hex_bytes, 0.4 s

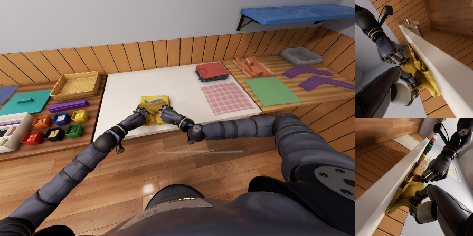R -48 465 414, -13 15 98, -99 0 -13, 1, tips 16 42 122, 23 58 125, 6 58 125, -10 43 56, -22 42 51. L -197 467 395, -13 15 98, -99 0 -14, 1, tips 16 -41 123, 23 -58 125, 7 -57 125, -10 -43 56, -22 -41 51. Base. Head -11 53. Camera 1332, 0 80 60, 100 0 0

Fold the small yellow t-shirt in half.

8268097D6800800800FFF8008008008008008008008008008008008008008008008168057D1800800800FFF800800800800800800800800800800800800800800800800800800800800
